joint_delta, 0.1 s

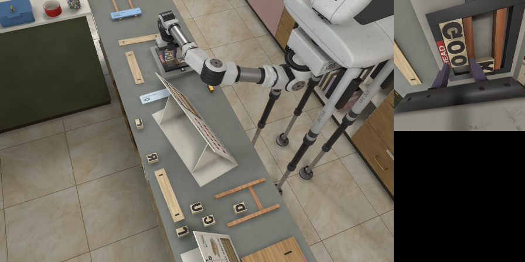R joints 12 102 94 78 77 88 4, 619 -467 61, 0 -1 -100, -100 6 0, 47. Torso joints 591. Base. Camera 1050 626 1212, -27 -46 -84, -90 44 4

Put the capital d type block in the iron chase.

R434540470564466519417517 B500500500
